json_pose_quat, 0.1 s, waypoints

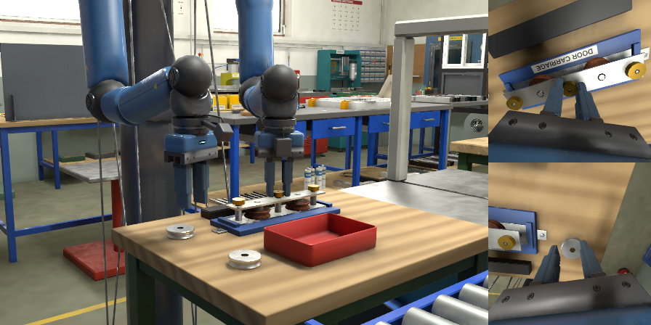R 418 -195 957, 0 0 -100, 30 -95 0, 36. L 412 20 943, 0 0 -100, 47 88 0, 25. Base. Camera 1235 -698 1191, -78 60 -17, 61 80 0
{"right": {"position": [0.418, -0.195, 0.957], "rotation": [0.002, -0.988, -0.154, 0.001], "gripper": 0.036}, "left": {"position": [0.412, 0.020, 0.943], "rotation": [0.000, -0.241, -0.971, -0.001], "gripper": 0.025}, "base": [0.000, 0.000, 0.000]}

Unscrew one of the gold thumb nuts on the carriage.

{"right": {"rotation": [0.002, -0.987, -0.158, 0.001]}, "left": {"rotation": [0.000, 0.122, -0.992, -0.001], "gripper": 0.013}}
